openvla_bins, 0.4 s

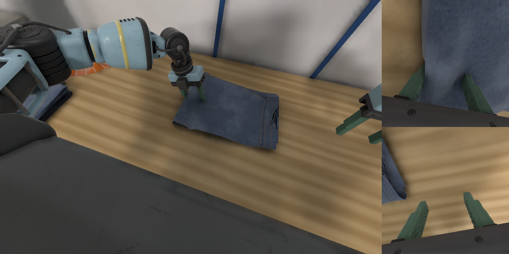R 392 16 368, 0 53 85, 94 28 -18, 59. L 14 -112 599, 30 60 75, 89 10 -44, 58. Base. Head 20 58. Camera 1273, 0 -53 -85

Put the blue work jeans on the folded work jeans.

128 128 128 128 128 128 138 134 129 127 120 147 116 100 128 128 128 128 128
